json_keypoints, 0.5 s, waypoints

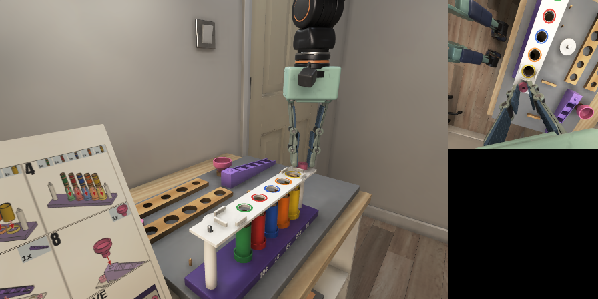R 408 -76 159, 0 -1 -100, 81 58 0, 22. Base. Camera 193 414 345, 64 -70 -32, -74 -67 -1
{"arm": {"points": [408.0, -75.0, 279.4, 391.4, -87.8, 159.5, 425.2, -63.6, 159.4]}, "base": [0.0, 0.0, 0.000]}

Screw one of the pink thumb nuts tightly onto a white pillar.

{"arm": {"points": [410.7, -74.3, 277.4, 393.9, -65.8, 157.5, 426.2, -82.4, 157.3]}, "base": [-0.2, 0.1, 0.000]}
